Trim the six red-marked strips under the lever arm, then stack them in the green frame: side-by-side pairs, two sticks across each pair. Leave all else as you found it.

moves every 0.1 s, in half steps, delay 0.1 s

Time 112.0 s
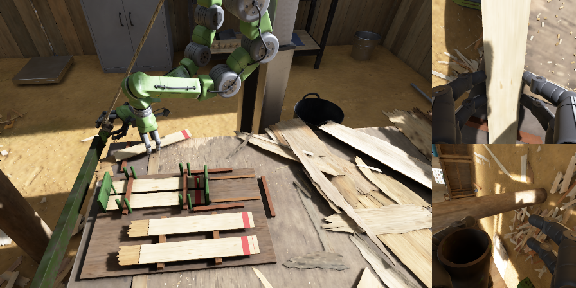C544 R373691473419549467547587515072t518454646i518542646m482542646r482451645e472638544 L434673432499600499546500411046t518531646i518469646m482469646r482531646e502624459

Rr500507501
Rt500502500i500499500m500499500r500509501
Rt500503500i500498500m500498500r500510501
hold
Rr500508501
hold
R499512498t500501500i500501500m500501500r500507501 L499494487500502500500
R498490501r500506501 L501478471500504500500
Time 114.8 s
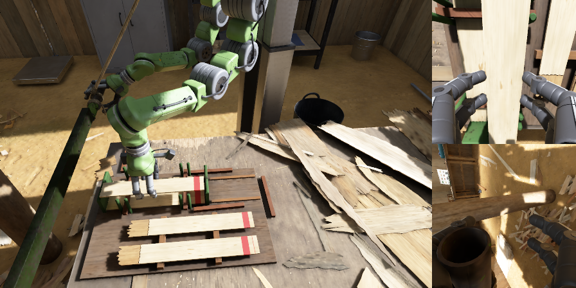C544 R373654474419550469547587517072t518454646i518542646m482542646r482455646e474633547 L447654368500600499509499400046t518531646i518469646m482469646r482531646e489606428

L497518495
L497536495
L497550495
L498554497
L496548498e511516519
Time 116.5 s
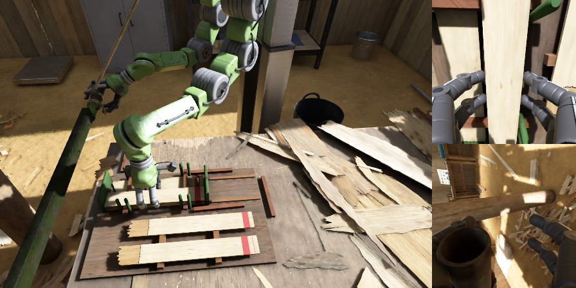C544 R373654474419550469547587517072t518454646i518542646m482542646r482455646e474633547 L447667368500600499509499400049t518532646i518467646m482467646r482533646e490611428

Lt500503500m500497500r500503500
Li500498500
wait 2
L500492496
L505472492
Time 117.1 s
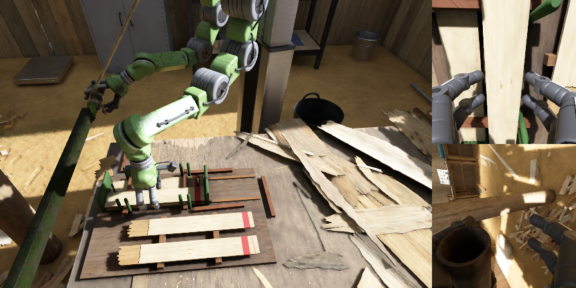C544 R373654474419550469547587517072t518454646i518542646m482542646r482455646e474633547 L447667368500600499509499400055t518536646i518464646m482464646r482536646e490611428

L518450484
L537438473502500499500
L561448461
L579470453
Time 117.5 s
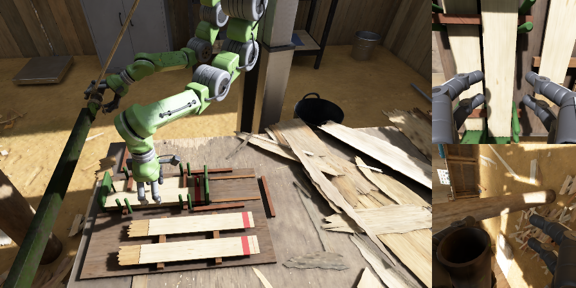C544 R373654474419550469547587517072t518454646i518542646m482542646r482455646e474633547 L452656366500600499509499400055t518536646i518464646m482464646r482536646e492607427

L590492448
L592500444502500499500
L592508444
L589516446
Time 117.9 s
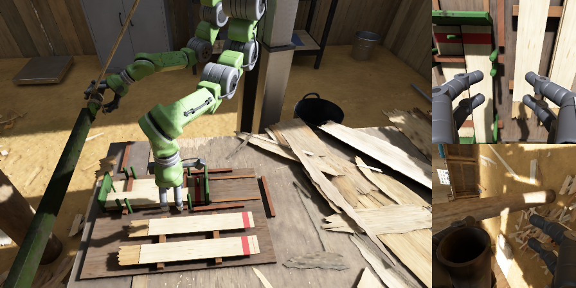C544 R373654474419550469547587517072t518454646i518542646m482542646r482455646e474633547 L470651356499600500509500400055t518536646i518464646m482464646r482536646e498603423

L572532457
L545550470
L520554483
L504548491
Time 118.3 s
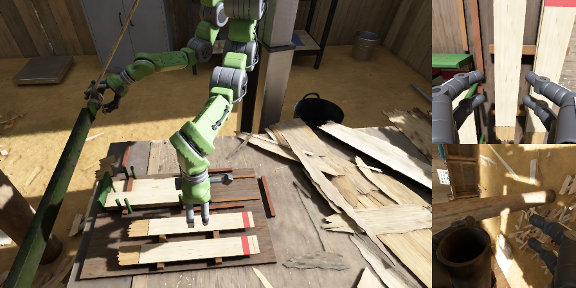C544 R373654474419550469547587517072t518454646i518542646m482542646r482455646e474633547 L485657348499600500509500400055t518536646i518464646m482464646r482536646e503604419

L499534494
hold
hold
L498508497t500501500i500499500m500499500r500501500
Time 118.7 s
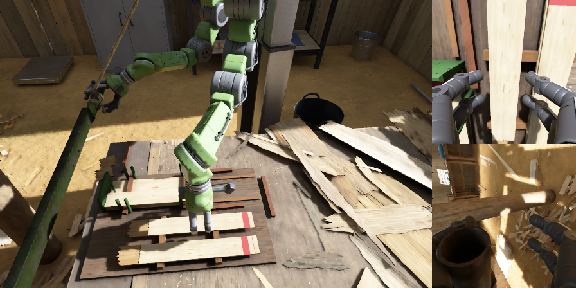C544 R373654474419550469547587517072t518454646i518542646m482542646r482455646e474633547 L486663347500600500509500400055t518536646i518464646m482464646r482536646e504607419

L498522497
L496536498
L498538497
L498532497
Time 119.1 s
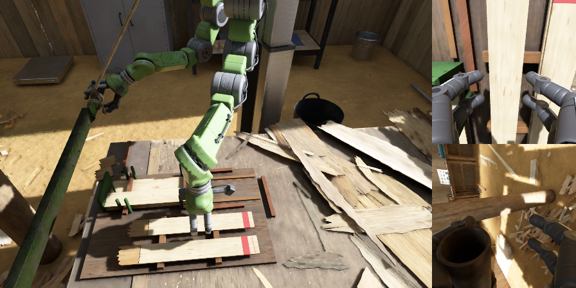C544 R373654474419550469547587517072t518454646i518542646m482542646r482455646e474633547 L486666348500600500509500400057t518537646i518464646m482464646r482536646e504609419

hold
hold
L497506495
hold
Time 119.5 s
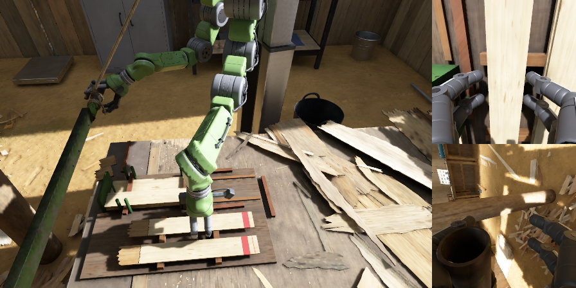C544 R373654474419550469547587517072t518454646i518542646m482542646r482455646e474633547 L486669348500600500509500400057t518537646i518464646m482464646r482536646e504610420

Lt500497500i500503500m500503500r500497500
Lt500495500i500505500m500505500r500495500
hold
Lt500495500i500505500m500505500r500495500
Lt500499500i500502500m500502500r500498500
Lt500496499i500507499m500507499r500493499
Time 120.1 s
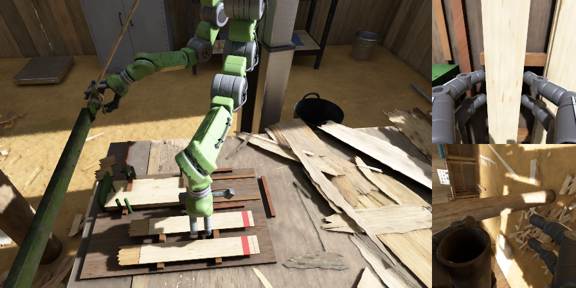C544 R373654474419550469547587517072t518454646i518542646m482542646r482455646e474633547 L486669348500600500509500400048t518532646i518468646m482468646r482532646e504610419

L500502496t500494499i500510498m500510498r500490498
L499484494
L497458495
Re514506515 L494430501502498499500e503464517
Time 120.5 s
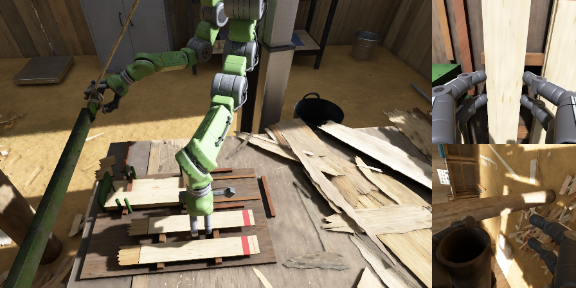C544 R373654474419550469547587517072t518454646i518542646m482542646r482455646e474633547 L486666348500600500509500400046t518531646i518469646m482469646r482531646e504609419

Re514508515 L487416513502496499500e503458524
Re514508515 L471430541502494499500e500470547
L455456569502492499500
L445480587502490499500
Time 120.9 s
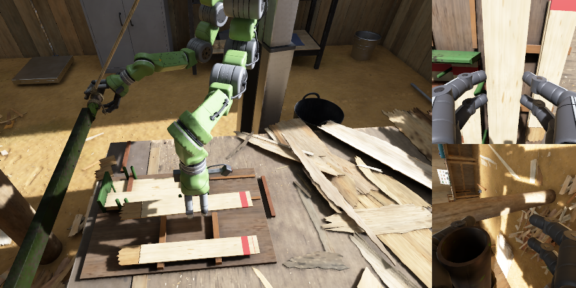C544 R373654474419550469547587517072t518454646i518542646m482542646r482455646e474634547 L483651354500600500512500401046t518531646i518469646m482469646r482531646e503603422

L442496593502490499500
L440504594503488501500
L442506593503488501500
L442506593503488501500e513518576
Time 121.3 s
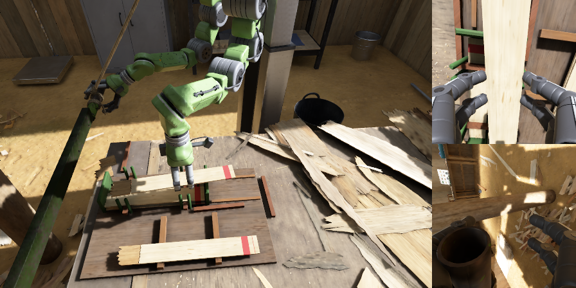C544 R373654474419550469547587517072t518454646i518542646m482542646r482455646e474634547 L471648374500600499520499402046t518531646i518469646m482469646r482531646e502605436

Re515502517 L441506596503486501500e515522571
L441508596503486501500e515518563
L440510594502486499500e517510560
L443520595502486499500
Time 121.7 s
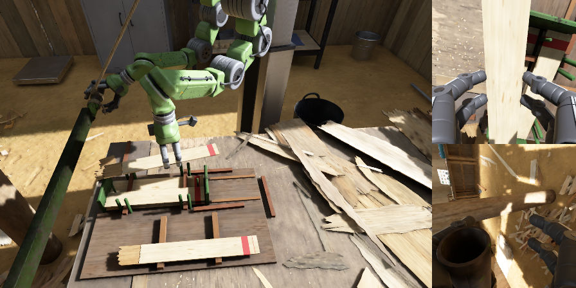C544 R373654474419549469547587517072t518454646i518542646m482542646r482454646e474634547 L460648394500600499529499404046t518531646i518469646m482469646r482531646e503610448

L444528592503488501500
L446544589503488501500
R499520498 L448556585503488501500e521530539
R499540498e516502518 L452562580503488501500e520534533
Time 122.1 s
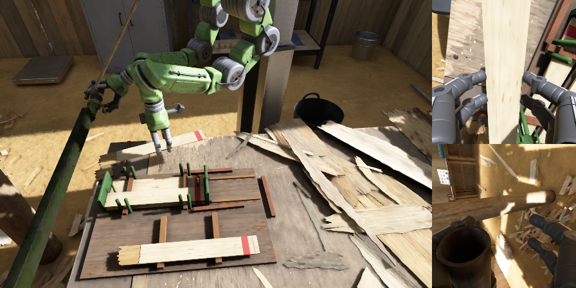C544 R373654474419550469547587517072t518454646i518542646m482542646r482454646e474634547 L449654413500600499538499407046t518531646i518469646m482469646r482531646e504615456

R499564498e517498520 L456564573503490501500e518538526
R499584498 L461560563501492502500
R499590498r500503500 L465554551501494502500
R499582498i500499500m500499500r500504500 L473542537
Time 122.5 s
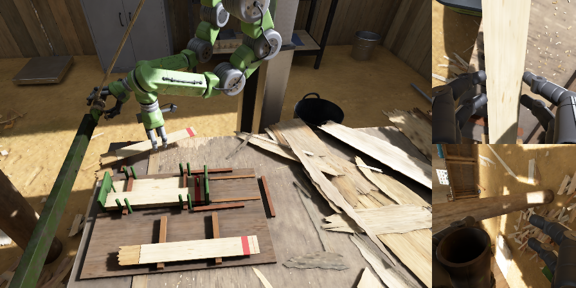C544 R373663474419549469547587517073t518454646i518542646m482542646r482453646e474634547 L441666428500600499544499410046t518531646i518469646m482469646r482531646e505622459

R499564498 L481532523503498501500
R499544498r500505501 L490520511
Rr500504501
L496506498
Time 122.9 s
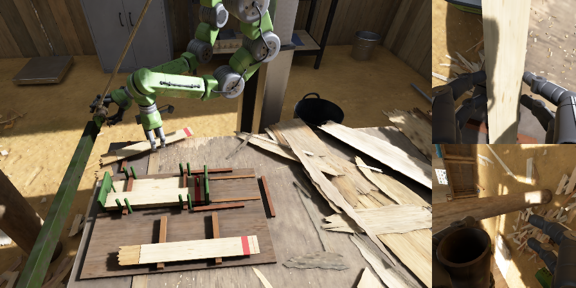C544 R373671474419549469546587516072t518454646i518542646m482542646r482453646e474635547 L438671433500600500545500411046t518531646i518469646m482469646r482531646e505626460

L496506498500500500500
hold
hold
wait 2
R499546498 L490514495
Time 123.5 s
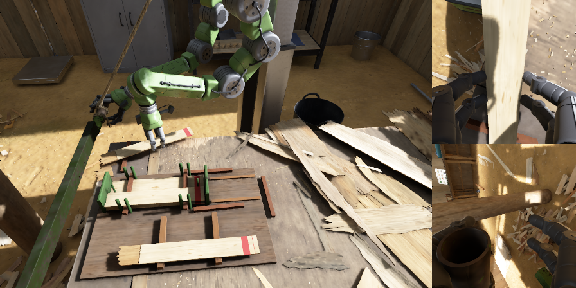C544 R373671474419549468546587516072t518454646i518542646m482542646r482453646e474635547 L438671433500600500545500411046t518531646i518469646m482469646r482531646e505626460

R498570497 L482522494
R498592497 L485520495
R500592496r500506501
R500586496
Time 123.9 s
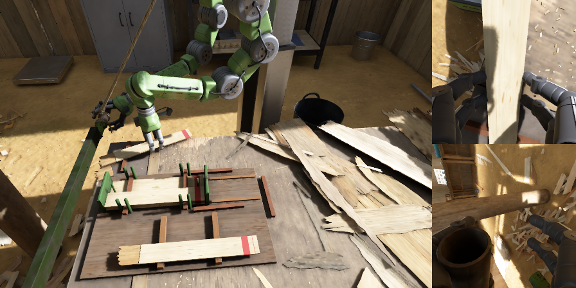C544 R373680473419549468546587516072t518453646i518542646m482542646r482452646e474636546 L436673433500600500545500411046t518531646i518469646m482469646r482531646e504627460

R500578496t500502500i500499500m500499500 L495504496
R500566496
R498556497 L495506496500500500500
R499542498
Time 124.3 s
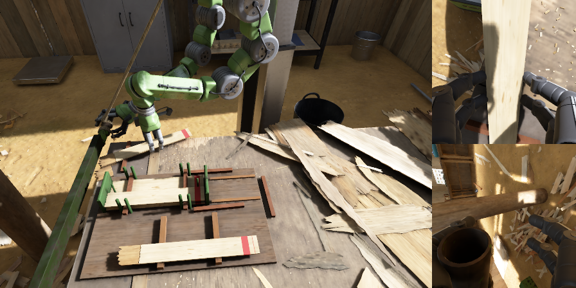C544 R373689473419549468546587515071t518454646i518541646m482541646r482451645e472637545 L436673433500600500545500411046t518531646i518469646m482469646r482531646e504627460

Rr500507501
Ri500501500m500501500
Rr500506501
Rt500501500
R499524498i500501500m500501500 L497502495
R498506501 L500486484499502498500
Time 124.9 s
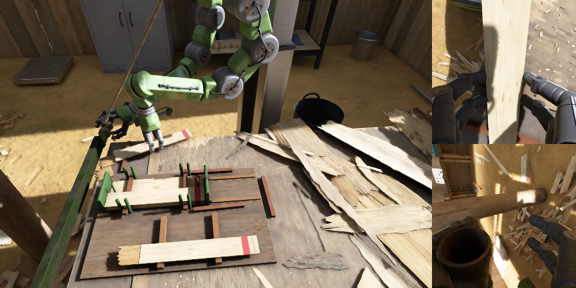C544 R373690473419549467547587515072t518454646i518542646m482542646r482450645e472637544 L436673433500600500545500411046t518531646i518469646m482469646r482531646e504627460

R498480501t500502501r500508501 L503468470496506498500
R498448504i500499500m500499500 L507446454495512499500
R498430504r500509501 L512432442493516497500
R497420502t500503500i500497500m500497500r500509501 L515432428491520496500
